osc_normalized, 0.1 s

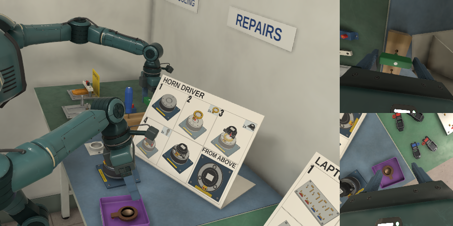R 442 -335 147, 33 -9 -94, -15 -99 4, 80. L 589 211 118, 0 -3 -100, 20 -98 3, 94. Base. Camera 293 -1089 707, 25 87 -42, 97 -24 9

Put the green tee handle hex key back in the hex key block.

[0.000, 0.000, 0.000, 0.000, 0.000, 0.000, -0.46, -0.001, 0.006, 0.059, 0.000, 0.000, 0.000, -0.72, 0.000, 0.000, 0.000]
